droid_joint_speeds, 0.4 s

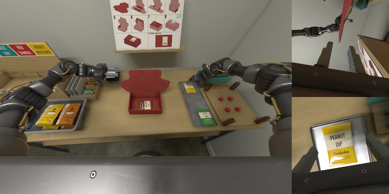R joints 84 39 -113 62 -39 -3 -67, 718 -411 936, 46 3 -89, 6 -100 0, 106. L joints 61 42 -59 70 -49 54 38, 610 183 1127, 1 -100 -7, 100 1 1, 34. Torso joints 847. Base. Head 0 54. Camera 125 0 1533, 59 0 -81, 0 -100 0

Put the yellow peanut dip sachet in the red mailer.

[-0.02, -0.02, 0.00, -0.03, 0.01, 0.01, -0.01, 0.04, 0.01, -0.01, -0.02, -0.03, 0.00, 0.01, -0.01, 0.69, 0.000, 0.000, 0.000, 0.000, 0.00, 0.00]
